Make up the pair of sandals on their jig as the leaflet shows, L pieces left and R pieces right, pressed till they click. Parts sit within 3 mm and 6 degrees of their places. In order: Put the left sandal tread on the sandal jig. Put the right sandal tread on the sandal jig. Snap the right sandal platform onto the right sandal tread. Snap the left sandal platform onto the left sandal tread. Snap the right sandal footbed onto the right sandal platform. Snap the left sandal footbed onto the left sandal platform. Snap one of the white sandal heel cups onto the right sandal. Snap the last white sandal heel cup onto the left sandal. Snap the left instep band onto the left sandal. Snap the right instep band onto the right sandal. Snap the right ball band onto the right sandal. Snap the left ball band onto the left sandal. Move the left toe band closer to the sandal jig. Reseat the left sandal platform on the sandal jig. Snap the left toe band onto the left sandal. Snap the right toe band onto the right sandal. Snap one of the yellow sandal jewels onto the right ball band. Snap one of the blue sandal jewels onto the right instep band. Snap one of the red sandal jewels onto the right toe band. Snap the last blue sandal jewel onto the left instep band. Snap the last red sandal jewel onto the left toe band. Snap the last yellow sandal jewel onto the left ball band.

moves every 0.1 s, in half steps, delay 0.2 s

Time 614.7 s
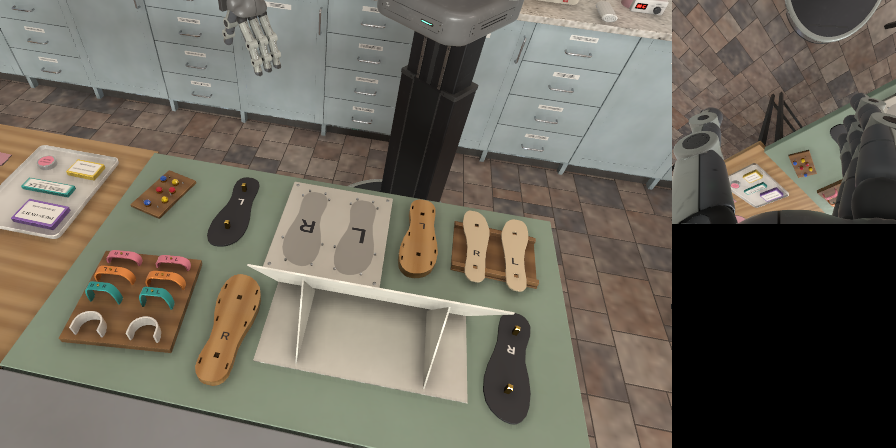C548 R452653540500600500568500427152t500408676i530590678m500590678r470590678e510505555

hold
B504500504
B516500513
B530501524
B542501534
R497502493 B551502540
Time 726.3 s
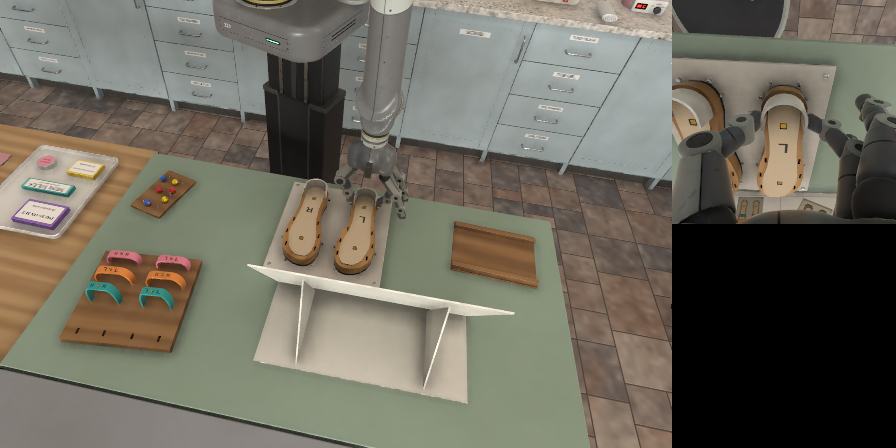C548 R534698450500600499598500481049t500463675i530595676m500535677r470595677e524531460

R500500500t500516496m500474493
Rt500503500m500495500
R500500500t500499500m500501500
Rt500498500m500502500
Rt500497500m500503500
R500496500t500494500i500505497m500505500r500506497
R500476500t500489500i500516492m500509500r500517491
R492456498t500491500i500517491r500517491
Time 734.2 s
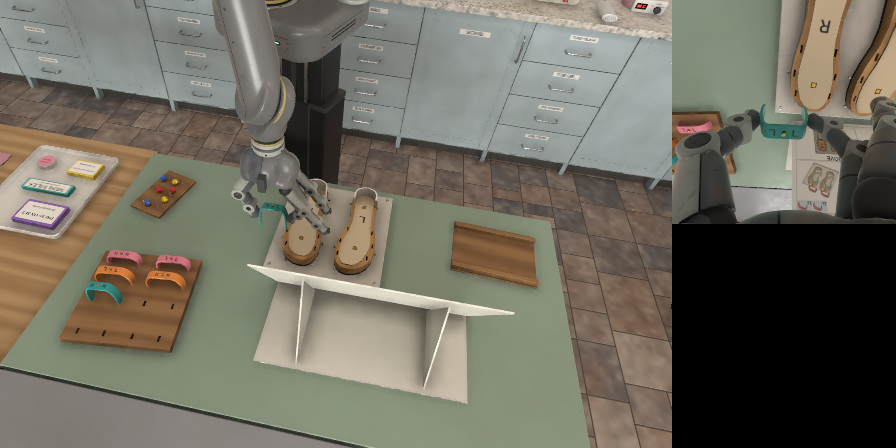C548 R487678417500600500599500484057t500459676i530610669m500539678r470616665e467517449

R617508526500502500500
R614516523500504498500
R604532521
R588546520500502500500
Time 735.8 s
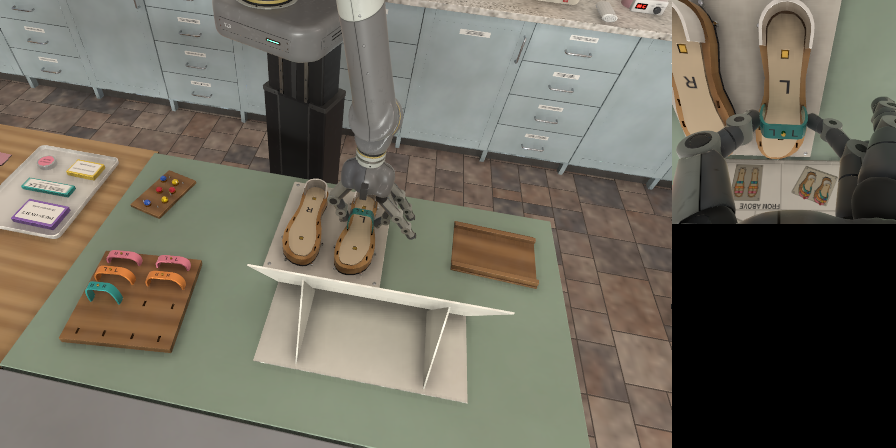C548 R530692427500600500598500481055t500459676i530610668m500538678r470616664e502530446

R498518500i500493504r500492505
R498518500i500494503r500492505
R500520500i500494503r500492504
R500526500
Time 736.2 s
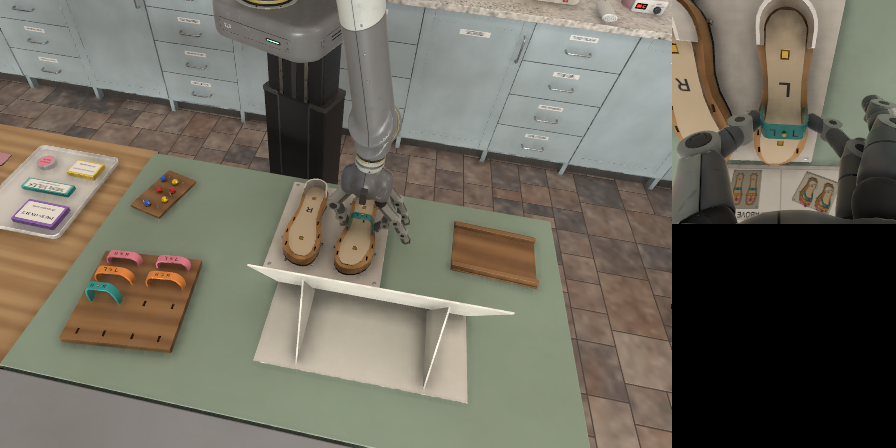C548 R530696427501600500598499481054t500460675i530600674m500538678r470605671e504533445

R500526500
R500524502500500500500r500496502
R500514502
R500504502
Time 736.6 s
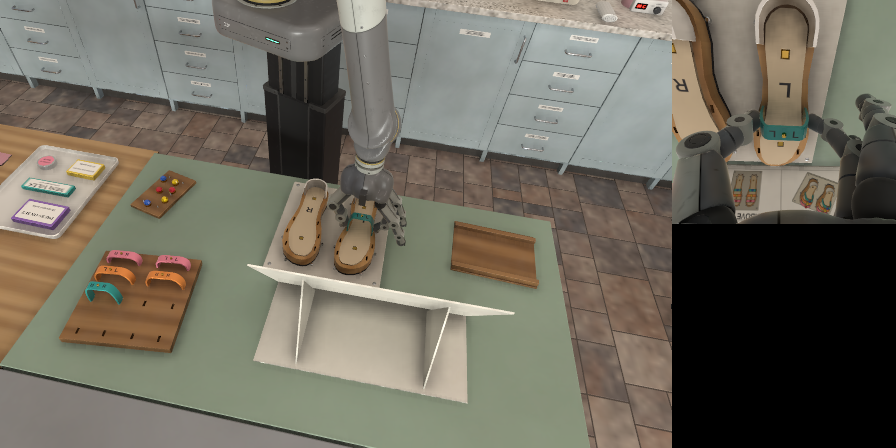C548 R530696427500600500598500481054t500460675i530596676m500538677r470598675e505533445

R500504502
R500504502
hold
hold
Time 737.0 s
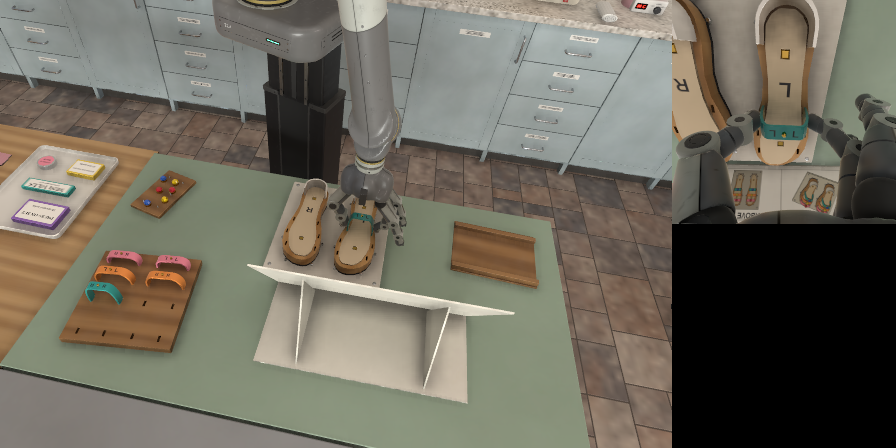C548 R530696427501600500598499481054t500460675i530595676m500538677r470595676e505533445

R500502500t500515497m500476494
Rt500501500m500499500
Rt500499500m500501500
R500502500t500498500m500502500
Rt500497500m500503500
R500498500t500492500i500508496m500507500r500508496
R500478500t500491500i500517491m500508500r500517491
R498454502500502500500t500494500i500517490m500505500r500520488
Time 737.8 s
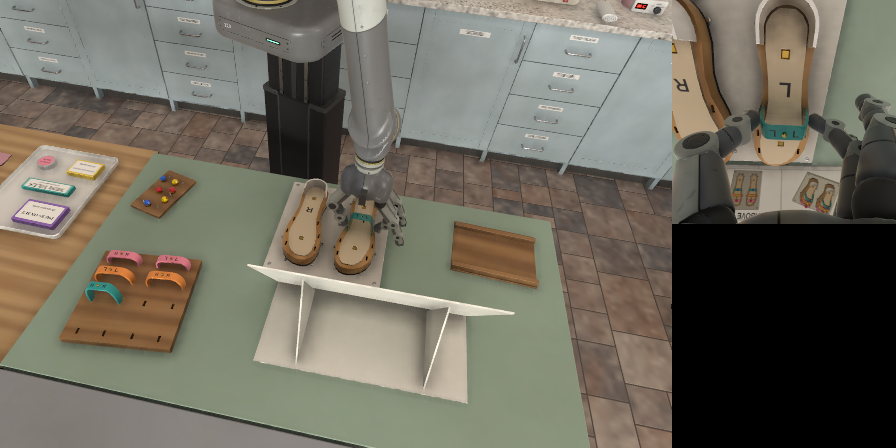C548 R530696427500600500598500481063t500456675i530597676m500543678r470596676e504533445

R482436498500510500500i500516489r500519487
R462432496500522500500i500512491
R437450491500538500500i500511491r500509493
R415474487502550500500r500505495
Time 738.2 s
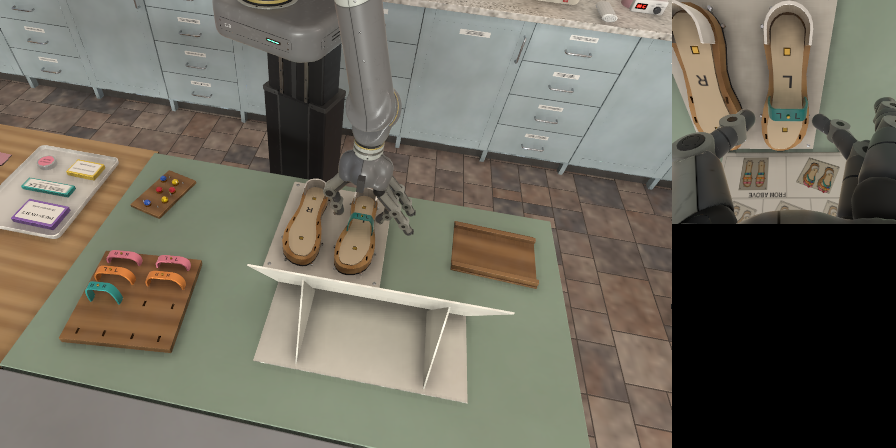C548 R526683426501600499596499472073t500451675i530617663m500547678r470619662e497522450

R405490485502556500500t500500501
R405496485502558500500i500502498r500502498
R405498486502558500500
R405500486500556500500
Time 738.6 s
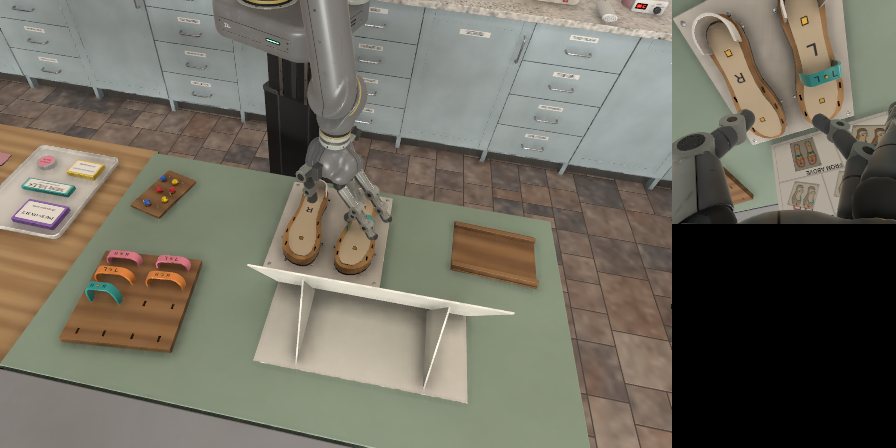C548 R506679423500600500576499435074t500450676i530624657m500547678r470624657e485517451

R405500485500556502500
R406502483500556502500
R406502481500556500500
R408502479500556500500
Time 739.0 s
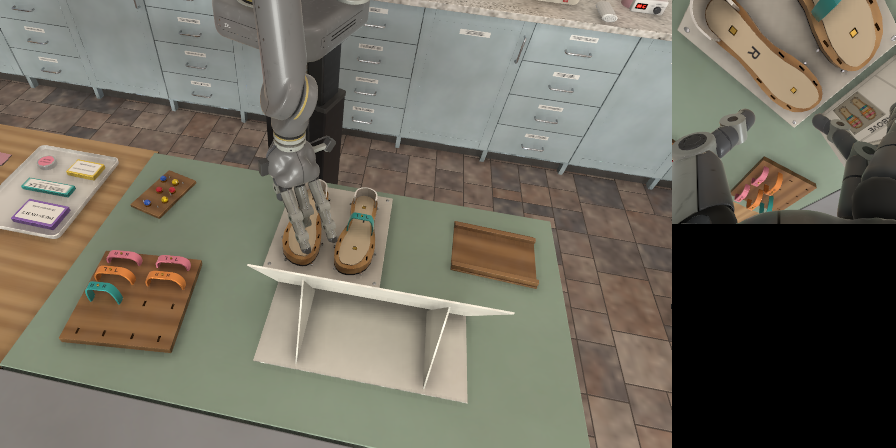C548 R487679420500600500546500411074t500450676i530624657m500547678r470625657e477516450

R409502475500556500500
R412502472500556500500
R412502470500556500500
R411502467500556502500
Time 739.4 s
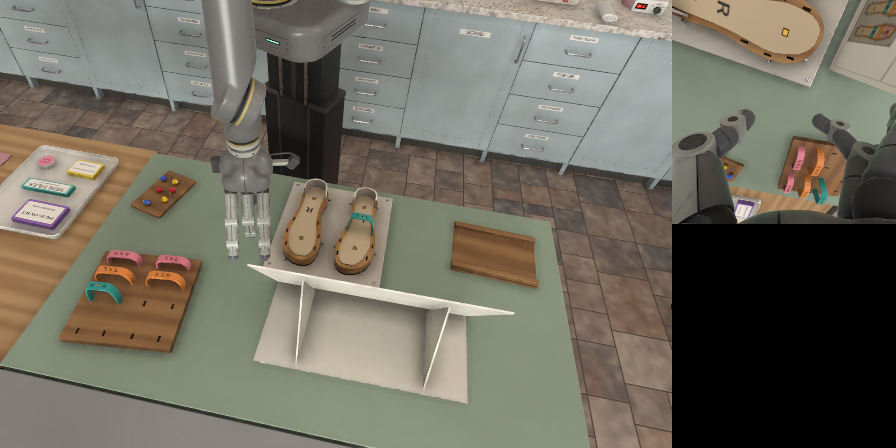C548 R464680414500600500497500400074t500450676i530624657m500547678r470625657e462518449

R411500465500556502500
R416500462500556500500
R416502460500556500500
R415502456500556500500
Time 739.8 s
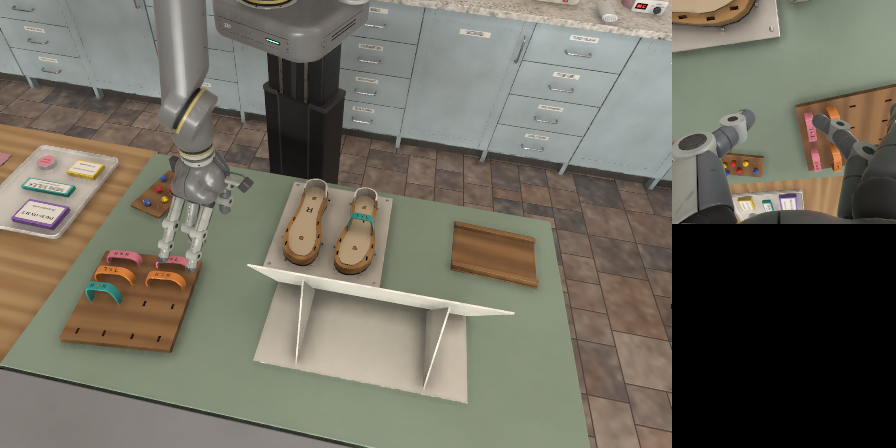C548 R445680407500600500455500411074t500450676i530624657m500547678r470625657e453521448

R418502454500554502500
R420502453498554502500
R420502451498556502500
R419504449500556500500
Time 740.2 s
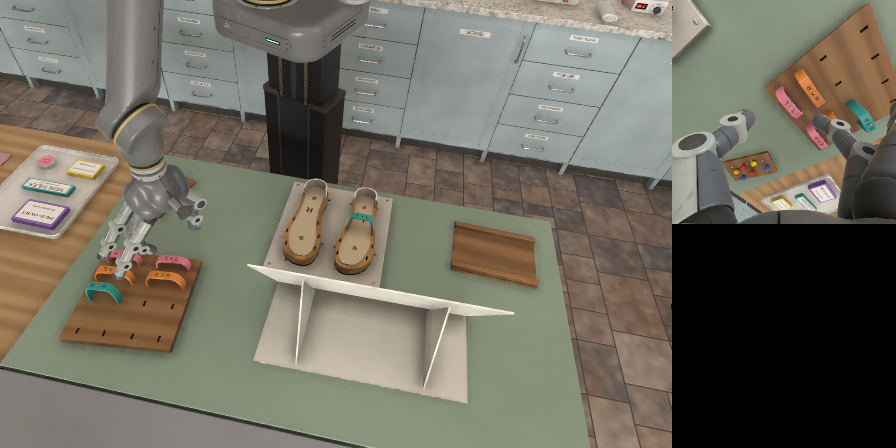C548 R426681396500600501421500439074t500450676i530624657m500547678r470625657e447528444

R419506449500556500500
R421510449498556502500
R422516451498554502500
R428524454498550502500
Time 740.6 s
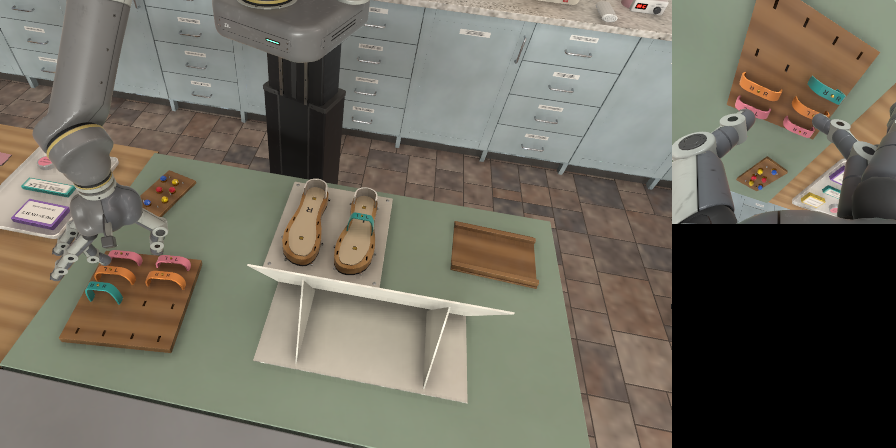C548 R408682385500600501402501479074t500451676i530624657m500547678r470625657e443538439

R448530467498534502500
R471530482500518502500
R489516494498508502500
hold
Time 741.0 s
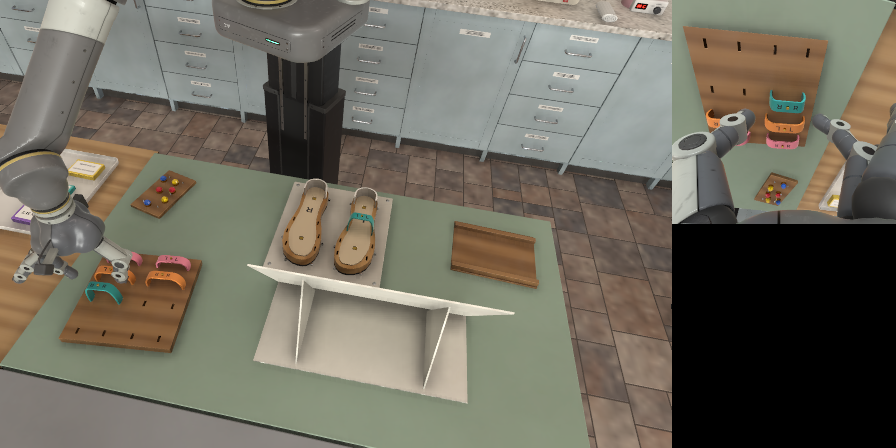C548 R396688378500600501400500507074t500451676i530624657m500547678r470625657e439551434

R500500500
hold
R500504502
R500516502
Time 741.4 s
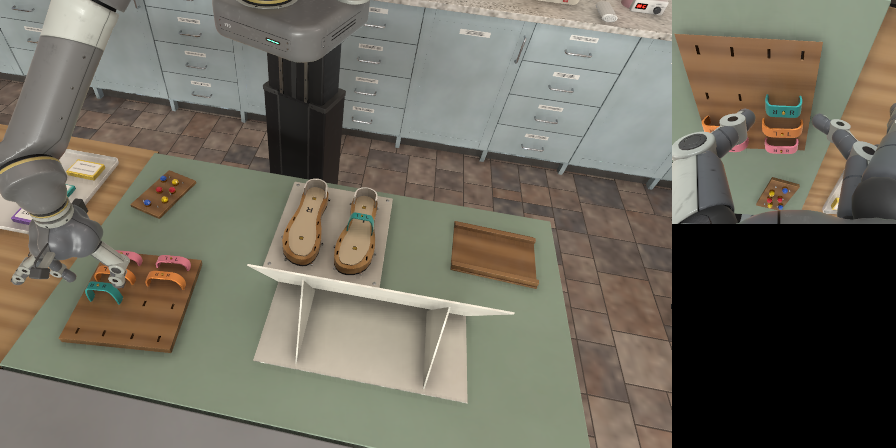C548 R395689377500600500400500508074t500451676i530624657m500547678r470625657e439552434

R500532502
R502544498
R500546498
R500538500
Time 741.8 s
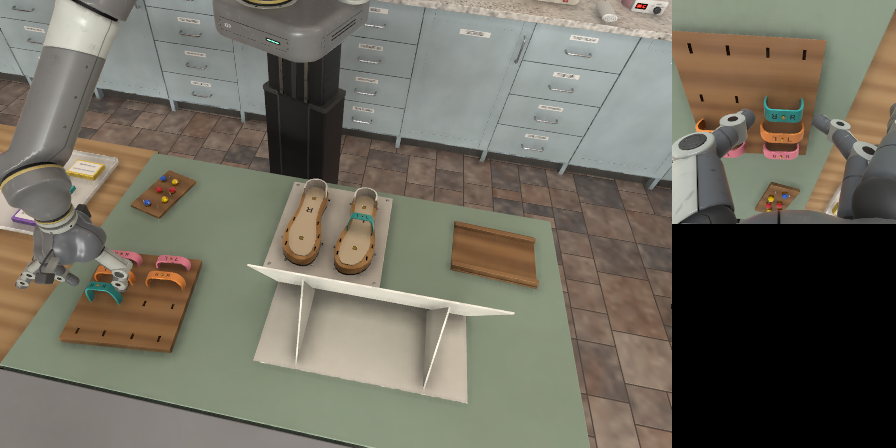C548 R395694378500600500400500508074t500451676i530624657m500547678r470625657e438554434

R500526500
R500512500
hold
hold
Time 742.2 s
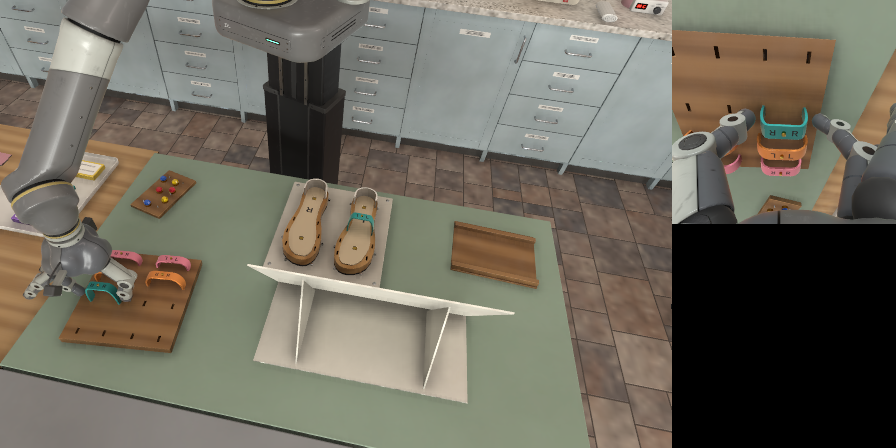C548 R395701377500600500400500508074t500451676i530624657m500547678r470625657e437561432

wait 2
Rt500505500m500495501
hold
Rm500495500
Rt500505500m500495500
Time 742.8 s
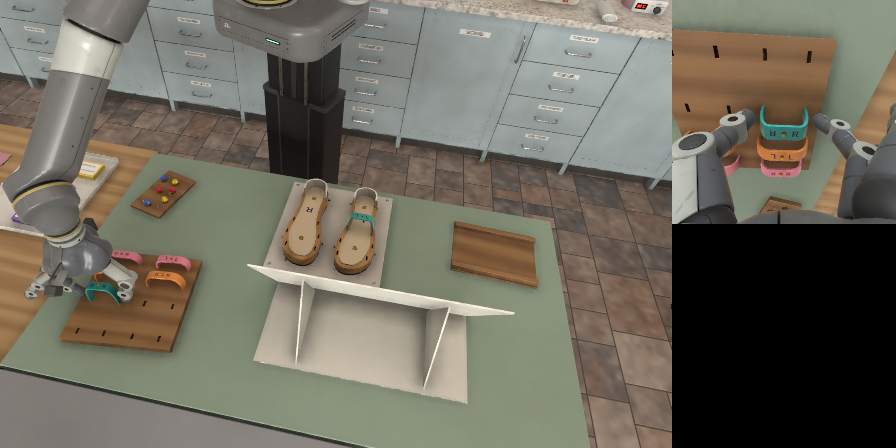C548 R396701377500600500400500508070t500452676i530624657m500545678r470625657e437561432

Rt500505500m500495500
Rt500505500m500495500
Rt500506500m500495500
Rt500503499i500499501m500496499r500499501
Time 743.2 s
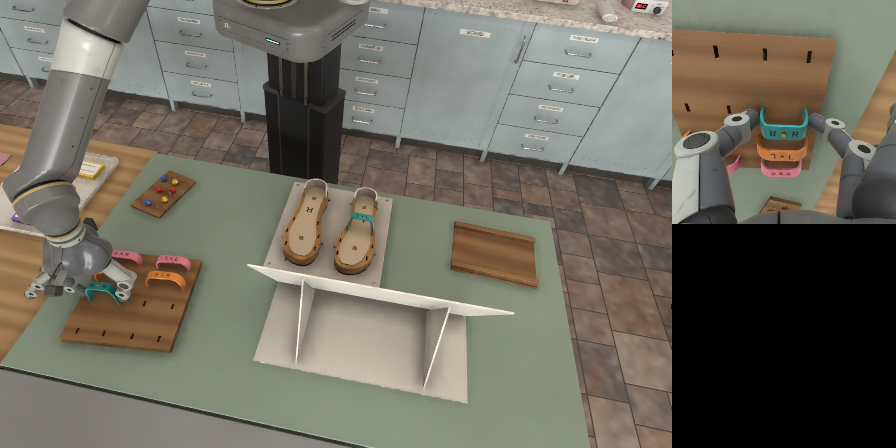C548 R396701377500600500400500508059t500458676i530624657m500540678r470625657e437561432

Rt500505498i500496504m500491498r500495504
Rt500507498i500493506m500487497r500493506
Ri500493506r500492506
Rt500508499i500492506m500487498r500492506
Ri500492506r500492506
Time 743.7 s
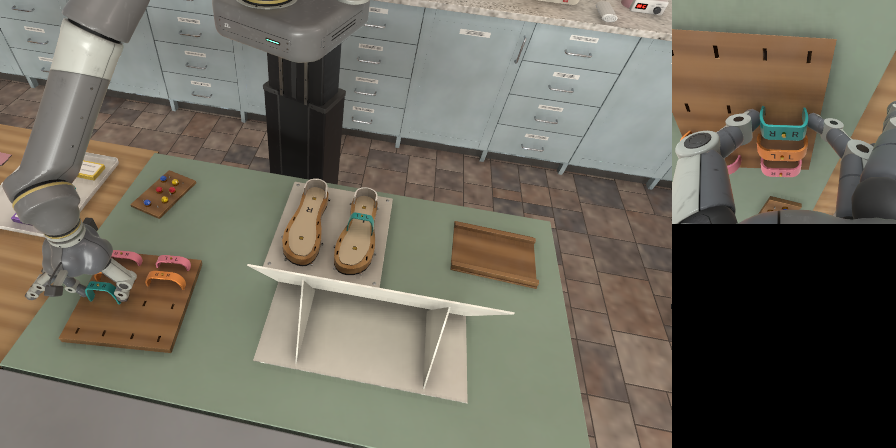C548 R396701377500600500400500508057t500459676i530621660m500539678r470621660e437561432

Ri500492506r500492505
Ri500492505r500492505
R500490500t500507499i500492505m500490498r500492505
R500472500t500506499i500492505m500492498r500492505
